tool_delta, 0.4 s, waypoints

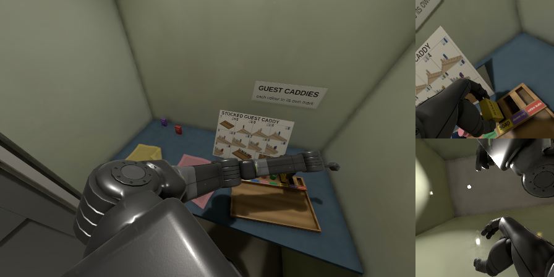R 363 246 -108, 68 -55 48, -54 -82 -17, 50, tips 15 14 124, 24 79 125, 6 80 125, -10 40 66, -22 39 59. L 395 593 399, -2 100 -4, -19 -4 -98, 41, tips 15 -14 125, 24 -69 126, 6 -69 126, -10 -43 56, -22 -42 51. Base. Head 48 43. Camera 688, 0 68 74, 100 0 0

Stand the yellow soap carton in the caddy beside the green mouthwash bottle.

R500500500500500500500t501500500i500500500m501500500r500499500l500500500 L500500504499500500485t501490499i499506499m501505498r500500500l500500500 B500501500
